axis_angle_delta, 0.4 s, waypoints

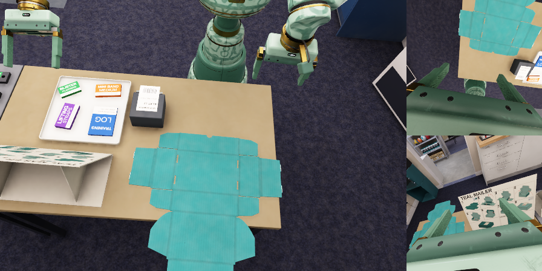R 566 -541 1175, 87 0 -49, -5 -99 -9, 110. L 558 77 1160, 0 0 -100, -11 -99 0, 110. Base. Camera 1049 -151 1745, -47 5 -88, -1 100 6

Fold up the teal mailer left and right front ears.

right position: -1.9 7.2 -0.3; rotation: 0.01 1.00 0.00 12.8; gripper: 4.0
left position: -0.1 0.1 0.2; rotation: 1.00 -0.06 -0.02 0.5; gripper: 3.0
